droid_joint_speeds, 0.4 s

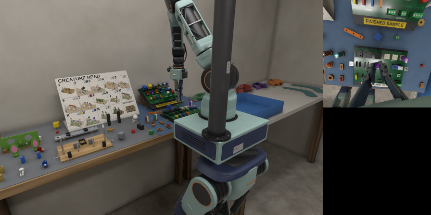R joints -14 32 -42 112 28 47 -63, 456 -152 106, 1 -1 -100, 35 -94 1, 14. Torso joints 394. Base. Camera -444 580 448, 79 -53 -33, -56 -82 -3

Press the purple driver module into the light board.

[-0.27, 0.01, -0.06, 0.32, 0.21, -0.23, 0.74, 1.00, 0.000, 0.000, 0.000, 0.000]
